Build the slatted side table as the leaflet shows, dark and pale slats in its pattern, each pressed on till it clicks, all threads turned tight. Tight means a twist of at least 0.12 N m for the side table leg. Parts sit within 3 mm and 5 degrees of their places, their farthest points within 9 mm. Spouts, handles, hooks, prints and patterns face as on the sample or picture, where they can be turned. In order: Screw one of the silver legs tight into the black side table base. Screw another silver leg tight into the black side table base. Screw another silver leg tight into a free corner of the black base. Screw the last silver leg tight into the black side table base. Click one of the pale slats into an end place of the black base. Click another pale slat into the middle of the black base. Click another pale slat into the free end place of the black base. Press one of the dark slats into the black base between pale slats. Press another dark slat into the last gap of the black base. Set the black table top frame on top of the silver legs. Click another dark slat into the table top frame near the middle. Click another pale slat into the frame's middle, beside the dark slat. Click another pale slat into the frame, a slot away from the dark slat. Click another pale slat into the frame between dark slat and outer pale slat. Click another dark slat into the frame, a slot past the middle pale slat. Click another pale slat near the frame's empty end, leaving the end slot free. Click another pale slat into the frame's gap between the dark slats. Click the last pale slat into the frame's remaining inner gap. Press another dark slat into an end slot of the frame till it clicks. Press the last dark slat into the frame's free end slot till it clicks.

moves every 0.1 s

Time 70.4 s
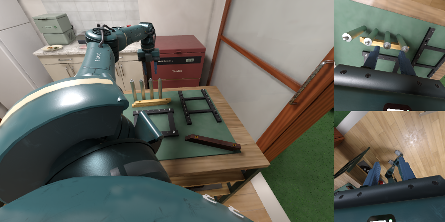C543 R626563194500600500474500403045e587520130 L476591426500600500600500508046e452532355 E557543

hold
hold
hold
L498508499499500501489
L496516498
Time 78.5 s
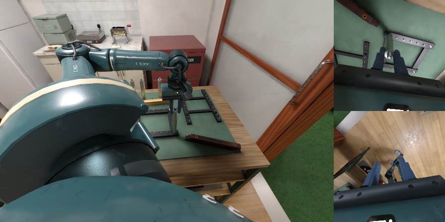C543 R626563194500600500474500403045e587520131 L508598353499600501400499499022e434540348 E557543

L500503500500555501500
L500503500500555500500
L500503500500555500500
L500503500500554501500
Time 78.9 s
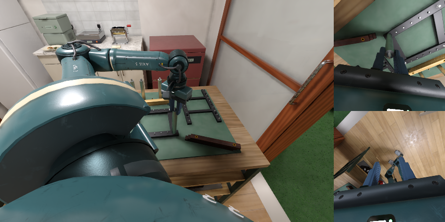C543 R626563194500600500474500403045e587520131 L508598353499600501428499570022e434540348 E557543

L500503500500554501500
L500503500500551501500
L500503500500533501500
hold
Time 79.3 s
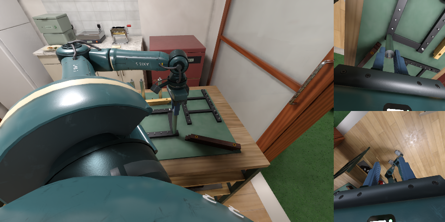C543 R626563194500600500474500403045e587520131 L508598353499600501478499598022e434539348 E557543

L500502500500503500500
hold
hold
L500500500
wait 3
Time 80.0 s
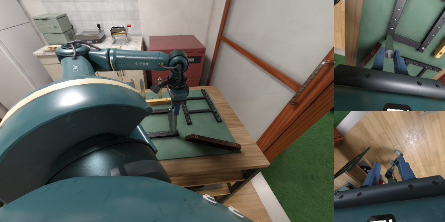C543 R626563194500600500474500403045e587520130 L508598353499600501479499598022e434539347 E557543

L500501500500497500510
L500502500500490500509
L500503500500472500500
L501501500500454500500
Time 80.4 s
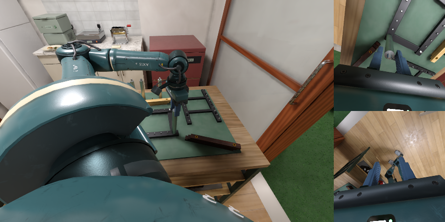C543 R626563194500600500474500403045e587520130 L508598353499600501461499592031e434539347 E557543

L501500500500445500500
L500500500500443500500
L500500500500443500500
L500500500500443500500
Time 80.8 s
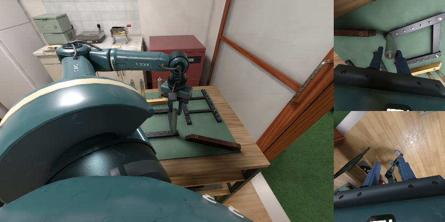C543 R626563194500600500474500403045e587520131 L508598353499600501407498536031e434539348 E557543

L500500500500443500500
L500500500500442500500
L500500500500442500500
L500500500500443500500
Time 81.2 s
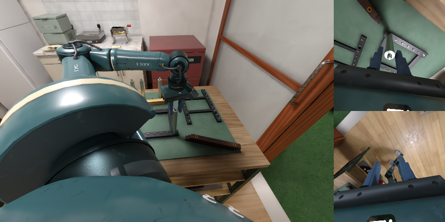C543 R626563194500600500474500403045e587520131 L508598353499600501411499455031e434539348 E557543

L500500500500443500500
L500500500501443500500
L500500500501443500500
L499500500500443500500
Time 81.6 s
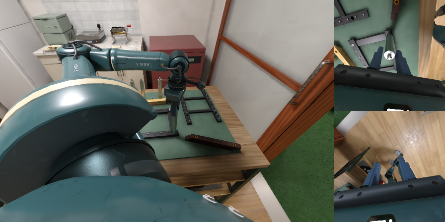C543 R626563194500600500474500403045e587520131 L508598353498600501473501404031e434539348 E557543

L500500500500443500500
L500500500500443500500
L500501500501443500500
L500500500501442500500
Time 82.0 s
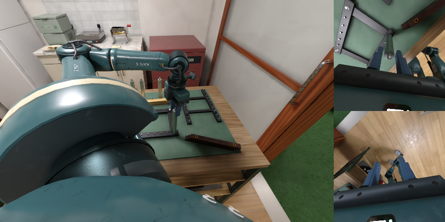C543 R626563194500600500474500403045e587520130 L508598353498600501553502415031e434539348 E557543

L500500500500443500500
L500500500500443500500
L500500500500443500500
L500500500500443500500
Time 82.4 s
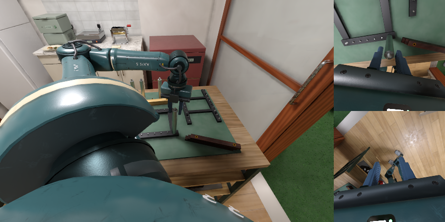C543 R626563194500600500474500403045e587520130 L508598353499600501598502481031e434539348 E557543

L500500500500443500500
L500500500501443500500
L500500500501443500500
L500500500500443500500
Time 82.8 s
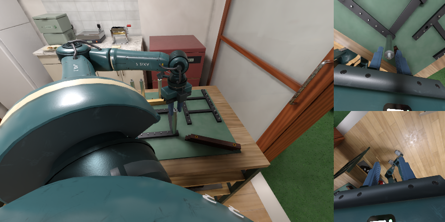C543 R626563194500600500474500403045e587520130 L508598353499600501580500560031e434539348 E557543

L500500500500443500500
L500500500500447500500
L500500500500466500500
L500500500500487500500
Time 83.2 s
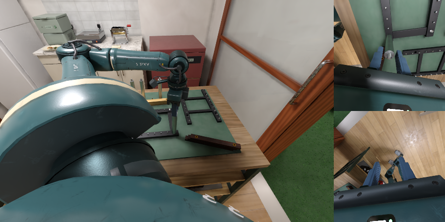C543 R626563194500600500474500403045e587520130 L508598353499600501526499597031e434539348 E557543

hold
hold
L500500499500503500469
L500500499500508500500
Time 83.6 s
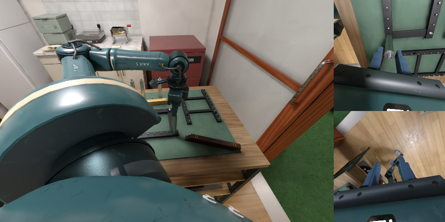C543 R626563194500600500474500403045e587520130 L508598353499600501521499598031e434539348 E557543

L500500500500526500500
L500500500499545500500
L500500500500556500500
L500500500500558500500
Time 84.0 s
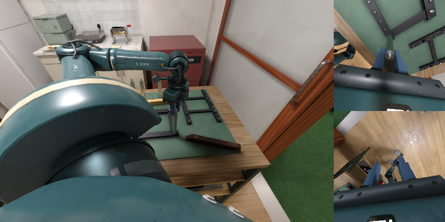C543 R626563194500600500474500403045e587520130 L508598353499600501570500572022e434539348 E557543

L500500500500558500500
L500500500500557500500
L500500500500557500500
L500500500500557500500
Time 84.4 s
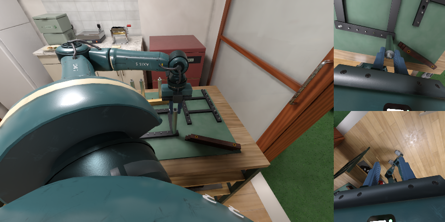C543 R626563194500600500474500403045e587520130 L508598353499600501600501496022e434539347 E557543

L500500500500558500500
L500500500500557500500
L500500500500557500500
L500500500500557500500
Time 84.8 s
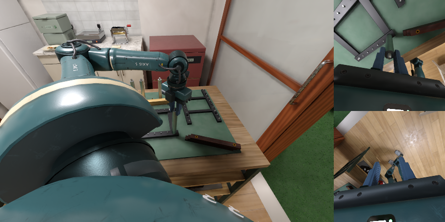C543 R626563194500600500474500403045e587520130 L508598353499600501564501424022e434539347 E557543

L500500500500557501500
L501500500500558501500
L501500500500558500500
L500500500500557500500
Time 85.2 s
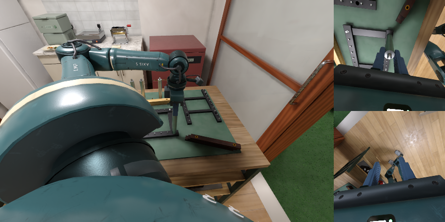C543 R626563194500600500474500403045e587520130 L508598353499600501487501401022e434539348 E557543

L500500500500557500500
L500500500500557500500
L501500500500558500500
L501500500500557500500
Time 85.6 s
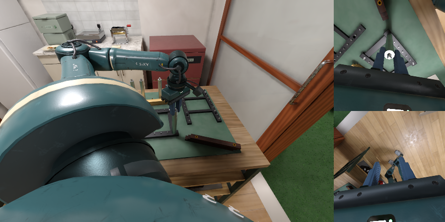C543 R626563194500600500474500403045e587520130 L508598353499600501418500443022e434539347 E557543

L500500500500558500500
L500500500500558500500
L500500499500557500500
L500500499500557500500
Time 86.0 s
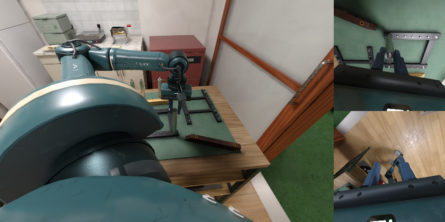C543 R626563194500600500474500403045e587520130 L508598353499600501402499522022e434538347 E557543

L500500500500558501500
L500500500500558501500
L500500500500557500500
L500500500500554500500
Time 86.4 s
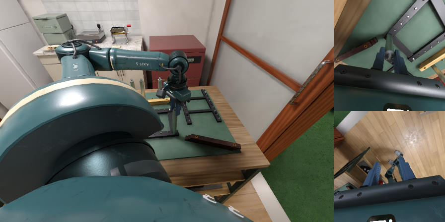C543 R626563194500600500474500403045e587520130 L508599353499600501451499587022e434538348 E557543

L500500500500535500500
hold
hold
hold
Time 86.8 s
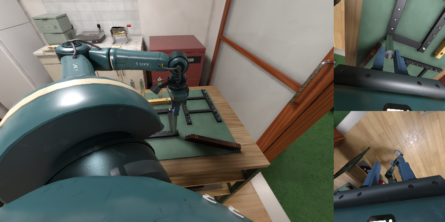C543 R626563194500600500474500403045e587520130 L508599353499600501480499598022e434538348 E557543

L500500500500497500510
L500500500500490500509
L500500500500472500500
L500500500500454500500
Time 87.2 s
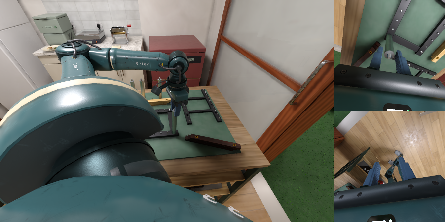C543 R626563194500600500474500403045e587520130 L508599353499600501469499595031e434538348 E557543

L500500500500445500500
L500500500500443500500
L500500500500442500500
L500500500500443500500
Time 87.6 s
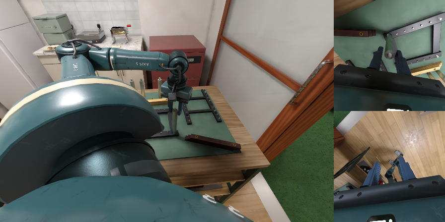C543 R626563194500600500474500403045e587520130 L508599353499600501407499536031e434538348 E557543

L500500500500443500500
L500500500500443500500
L500501500500442500500
L500500500500443500500
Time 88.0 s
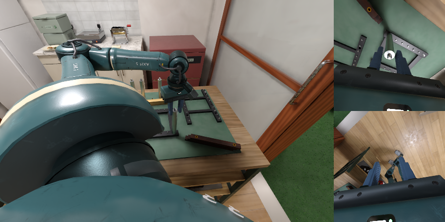C543 R626563194500600500474500403045e587520130 L508599353499600501411499455031e434538348 E557543

L500500500500443500500
L500500500500443500500
L500500500500442500500
L500500500500443500500
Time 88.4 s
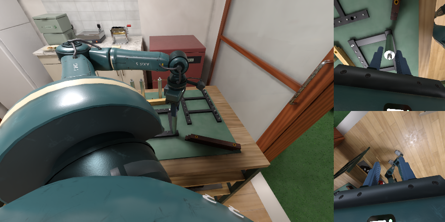C543 R626563194500600500474500403045e587520130 L508599353499600501473500404031e434538348 E557543

L500500500500443500500
L500500500501443500500
L500500500501443500500
L500500499500443500500
